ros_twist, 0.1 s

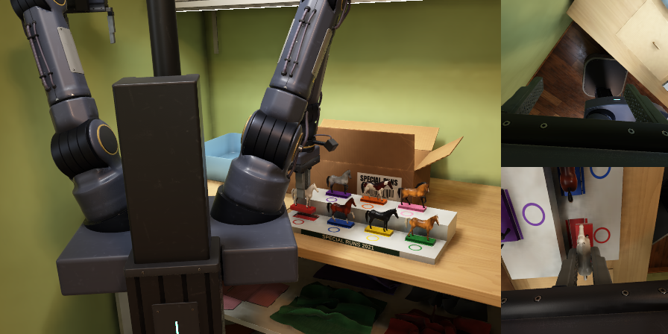R 267 -297 90, 0 0 -100, -81 59 0, 17. L 456 265 504, 0 0 -100, 0 -100 0, 110. Base. Camera -997 -123 565, 95 -3 -30, -4 -100 -4

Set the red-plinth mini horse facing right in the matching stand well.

right_twist: {linear: {x: 0.022, y: -0.015, z: -0.025}, angular: {x: -0.15, y: 0.08, z: 0.00}}
right_gripper: {position: 0.012}
left_twist: {linear: {x: 0.000, y: 0.000, z: 0.000}, angular: {x: 0.00, y: 0.00, z: 0.00}}
left_gripper: {position: 0.110}
cmd_vel: {linear: {x: 0.000, y: 0.000}, angular: {z: 0.00}}
